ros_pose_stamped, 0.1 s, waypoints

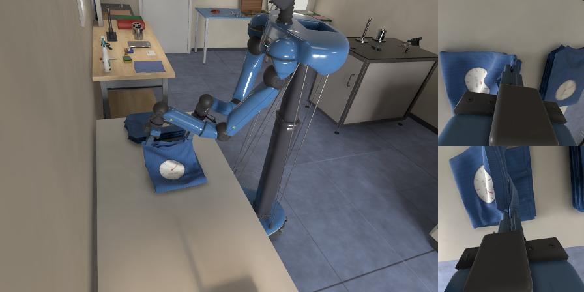R 441 90 180, 35 9 -93, 25 -97 0, 7. L 649 148 179, 31 -13 -94, 22 -96 20, 5. Base. Camera 464 1333 1061, -12 -79 -60, -99 8 10
right_pose: {position: {x: 0.4412, y: 0.0896, z: 0.1796}, orientation: {x: -0.974, y: -0.125, z: -0.185, w: 0.025}}
right_gripper: {position: 0.0065}
left_pose: {position: {x: 0.6492, y: 0.1484, z: 0.1790}, orientation: {x: 0.978, y: 0.123, z: 0.149, w: 0.084}}
left_gripper: {position: 0.0047}
base: {forward: 0.0000, left: 0.0000, turn_left: 0.000}

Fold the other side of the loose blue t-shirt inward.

right_pose: {position: {x: 0.4402, y: 0.0871, z: 0.1768}, orientation: {x: -0.975, y: -0.123, z: -0.181, w: 0.035}}
right_gripper: {position: 0.0063}
left_pose: {position: {x: 0.6481, y: 0.1459, z: 0.1766}, orientation: {x: 0.977, y: 0.128, z: 0.150, w: 0.083}}
left_gripper: {position: 0.0000}
base: {forward: 0.0001, left: -0.0003, turn_left: 0.000}
